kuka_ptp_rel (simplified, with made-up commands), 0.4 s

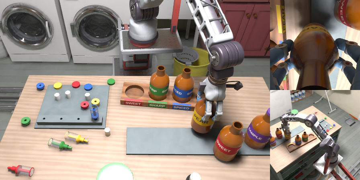R joints -15 39 77 0 65 18, 916 172 149, 0 0 -100, 100 -5 0, 69, tips 18 -44 146, 18 42 146, -18 42 147, -18 -43 146. Torso joints 399. Base. Camera 1468 -141 862, -68 6 -73, 8 100 1

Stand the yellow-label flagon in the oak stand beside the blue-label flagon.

PTP_REL {A1 -4.58, A2 -8.36, A3 12.70, A4 -0.14, A5 -4.55, A6 16.86}
GRIP(54.5)
